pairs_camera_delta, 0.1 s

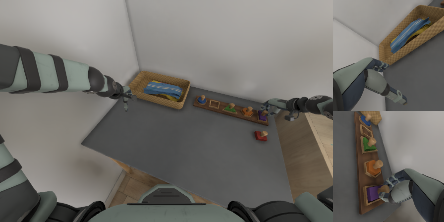R 528 6 632, 3 57 82, -31 -78 55, 18, tips 13 23 104, 18 54 105, 3 53 106, -11 46 102. L -185 -46 578, 0 62 78, -1 78 -62, 81, tips 13 11 103, 18 -85 105, 3 -90 105, -11 -90 103. Base. Head 0 52. Camera 555, 0 -62 -79

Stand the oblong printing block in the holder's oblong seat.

R: position x=+0 y=+1 z=+1 rotation rx=-0.1 ry=+0.0 rz=+0.0 grip=+1 thumb thumb_x=+0 thumb_y=-1 thumb_z=+0 index index_x=+0 index_y=+1 index_z=+0 middle middle_x=+0 middle_y=+1 middle_z=+0 ring ring_x=+0 ring_y=+1 ring_z=+0 | L: position x=+0 y=+0 z=+0 grip=-1 thumb thumb_x=+0 thumb_y=+0 thumb_z=+0 index index_x=+0 index_y=-4 index_z=-2 middle middle_x=+0 middle_y=+1 middle_z=+0 ring ring_x=+0 ring_y=+0 ring_z=+0
